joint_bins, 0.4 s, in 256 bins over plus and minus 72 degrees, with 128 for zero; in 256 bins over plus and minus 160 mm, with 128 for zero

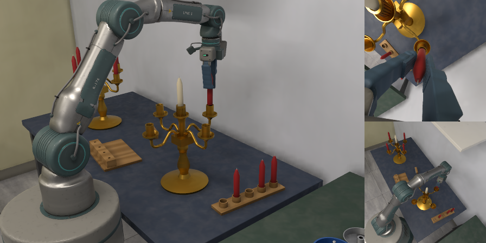R joints -3 31 72 0 79 63, 640 30 348, -3 0 -100, 87 50 -3, 18. Torso joints 125. Base. Camera -385 -1073 841, 58 72 -39, 77 -64 -5

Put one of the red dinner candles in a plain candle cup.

128 128 129 128 127 128 0 128 128 128 128
